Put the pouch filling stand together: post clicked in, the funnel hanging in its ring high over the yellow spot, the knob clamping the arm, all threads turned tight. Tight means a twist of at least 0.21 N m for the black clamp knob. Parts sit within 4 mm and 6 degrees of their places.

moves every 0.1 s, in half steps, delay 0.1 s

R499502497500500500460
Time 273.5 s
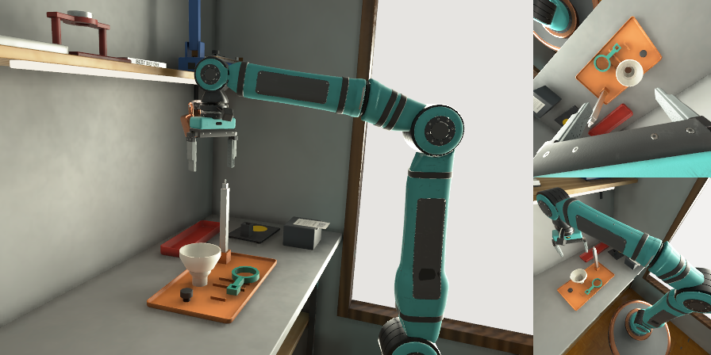C511 R465546514500600500427500432110

R509508504502498501460
R521518517503498504460
R540532537506494505466
R558548559511492510500
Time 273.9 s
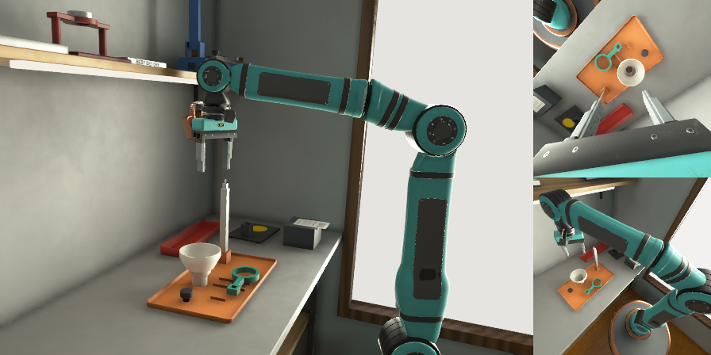C511 R467547516499600500427499431060

R570560576514488513500
R575570588515488514500
R574574596515486514500
R566576603515486514500
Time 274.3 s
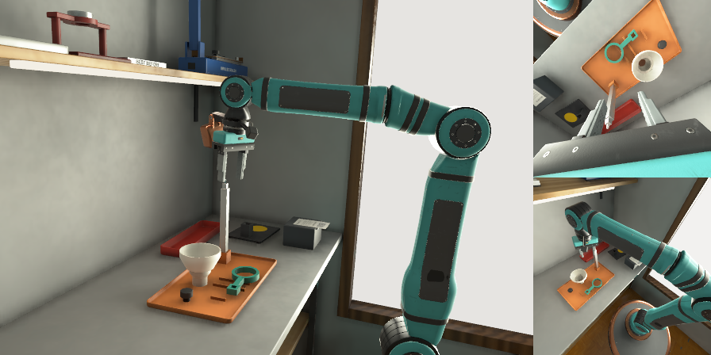C511 R477556528492599506432499427055

R558578608516484517500
R548578612516484517500
R537578616515484519500
R525576621515486519500
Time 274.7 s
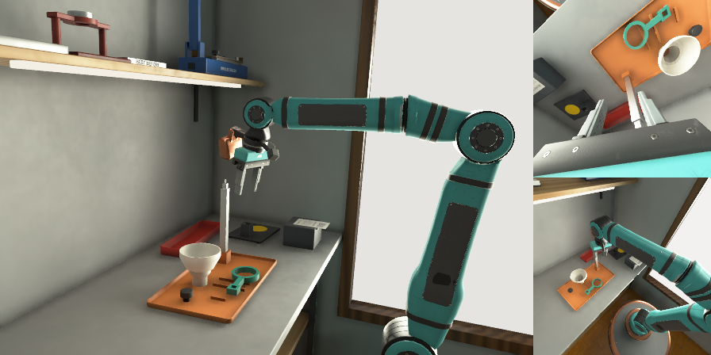C511 R486569546482598513438499421055

R517578624515486519500
R513576624515486519500
R512576626515486519500
R510576625514486518500
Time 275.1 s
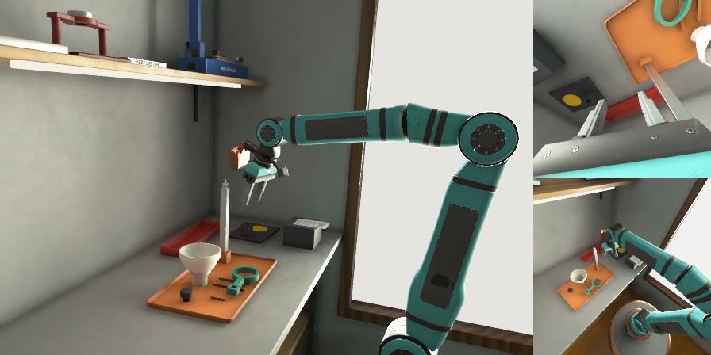C511 R489581566471594518445499416055

R510576625513486520500
R510578625513486520500
R511572619513486520500
R511568610512488517500
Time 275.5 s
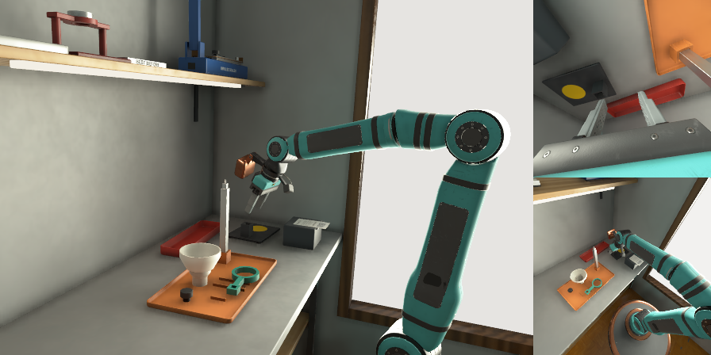C511 R491593586460589521452499412055

R508554588511490514500
R506540565508494511500
R504526542505496507500
R502516523
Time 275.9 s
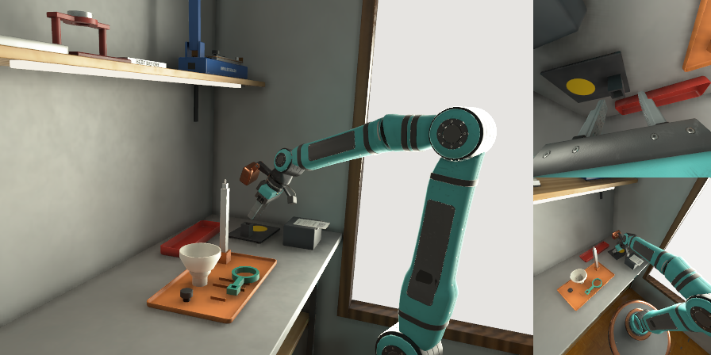C511 R492601600452585523457500410055

hold
hold
hold
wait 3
R500502496
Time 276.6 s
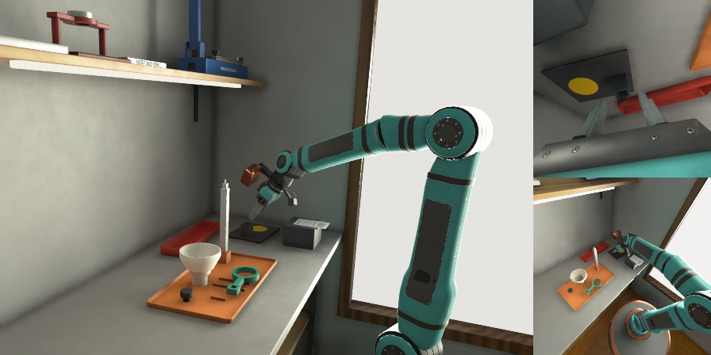C511 R493603602451584523457500409055

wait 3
R490516502
R481532506
R472548511
R469552514
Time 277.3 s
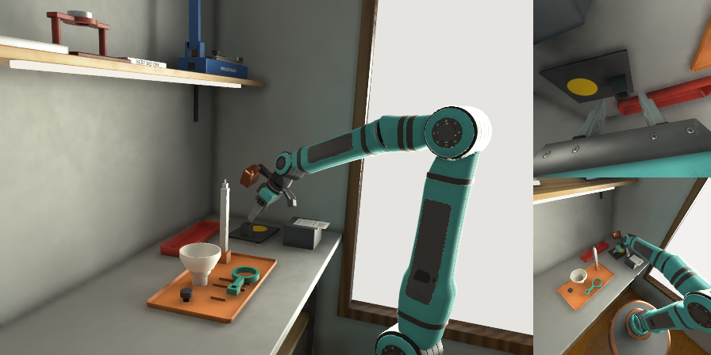C511 R492604603451584523457500409055

R469550514501500503500
R472546513
R475542510
R479536507
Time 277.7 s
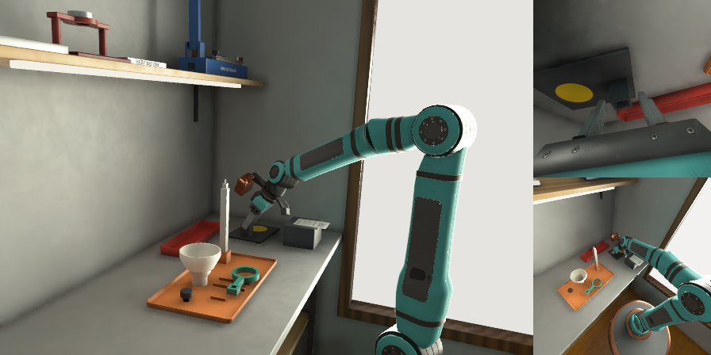C511 R487612605451584523458500409055

R487526505
R493514501
hold
hold
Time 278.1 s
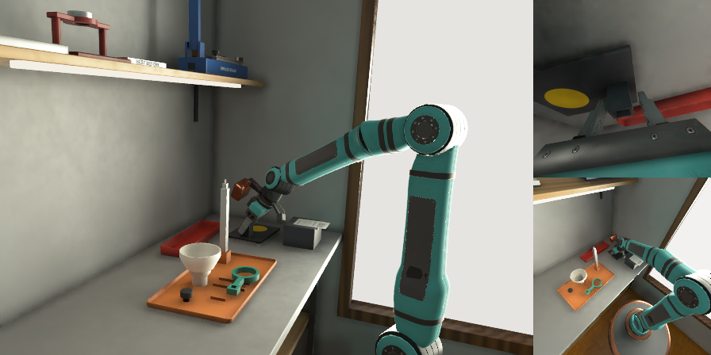C511 R484617607450584523457500410055

R499502497500500500460
R499502497500500500460
R499502497501500498460
R500502496501500498467
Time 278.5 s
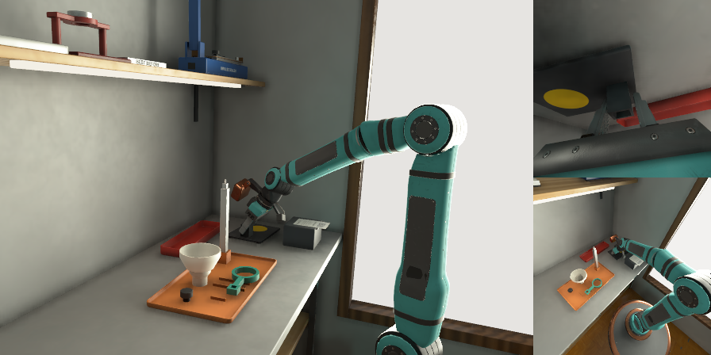C511 R484617607450584523457500410033

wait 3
R507502490
R514502485
R522502477
R528502474
R529502472
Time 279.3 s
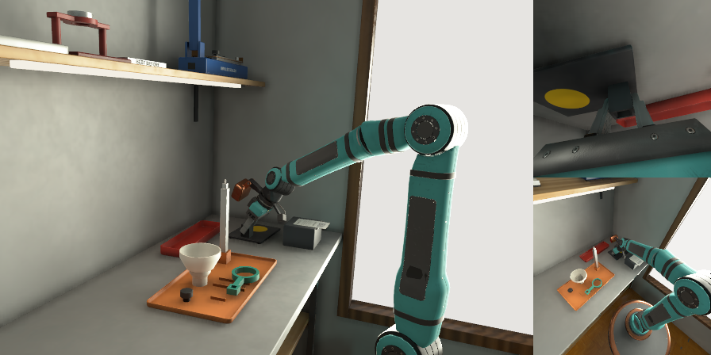C511 R485617606450584523458500409033

R527502476500502500500
hold
hold
hold
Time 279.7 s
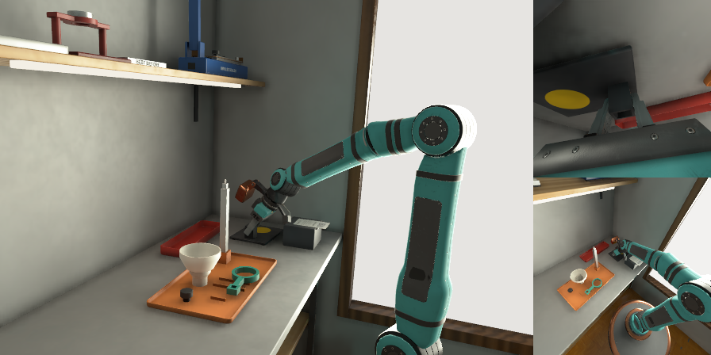C511 R488617602450584522459499409033

R507500495501504498517
hold
hold
hold
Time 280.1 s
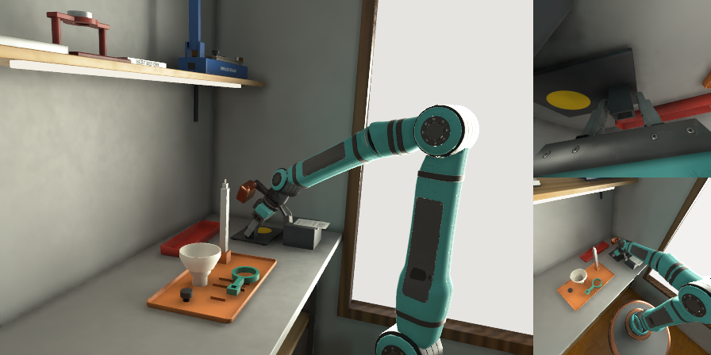C511 R489617602450584522459500409050

hold
hold
hold
R510486494
R520466487
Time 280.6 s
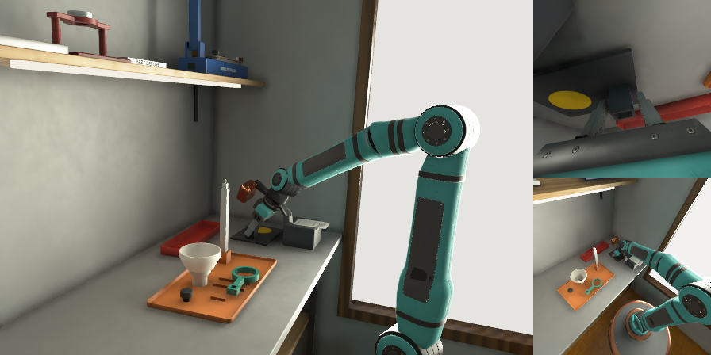C511 R489617602451584523458500409050

R534436476
R539414461500500500505
R529400441500498500500
R513396419500496500500
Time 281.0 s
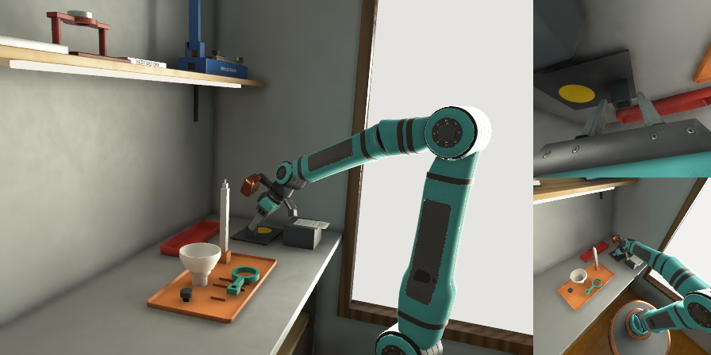C511 R494609599451584523458500409053

R496398407500494500500
R485402399500494500500
R478406394500494500500
R473410391500494500500
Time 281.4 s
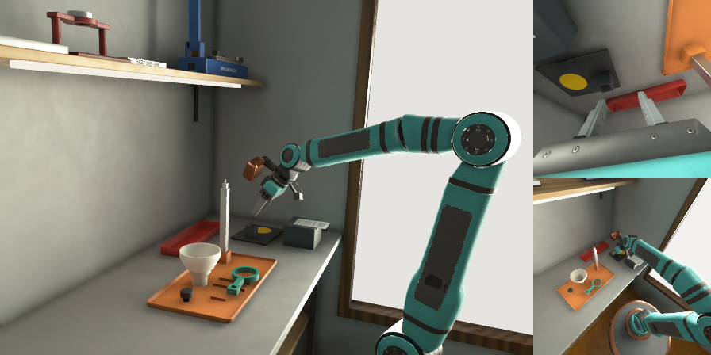C511 R495592586450584522460500408055

R467412389500492500500
R463416389498492499500
R454418389498490499500
R448422392498490499500
